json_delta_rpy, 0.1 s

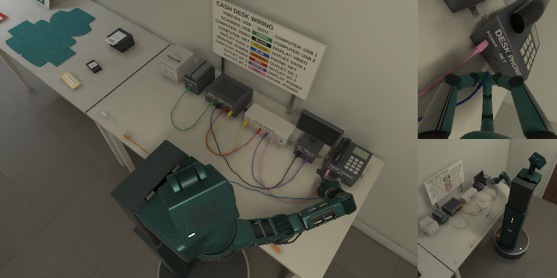R 299 592 54, 5 74 -67, 89 28 37, 5, tips 0 -14 151, 2 1 145, -13 8 151. Base. Camera 221 -151 1292, -35 40 -85, 78 63 -3

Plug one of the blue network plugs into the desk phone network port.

{"arm": {"position": {"x": -1.6, "y": 4.4, "z": 0.6}, "rotation": {"roll": 1.1, "pitch": 0.0, "yaw": 0.2}, "grip": 0.00}}
